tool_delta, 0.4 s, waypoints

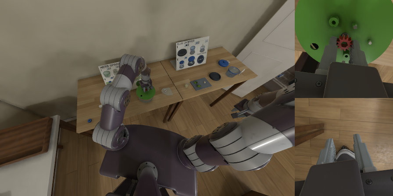R 544 556 225, 29 94 18, 54 -1 -84, 34. L -14 736 521, 0 100 -1, 94 0 35, 25. Base. Camera 871, 0 86 51, 100 0 0

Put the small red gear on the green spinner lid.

R500500500500500500500 L500501504500500500475 B500500500
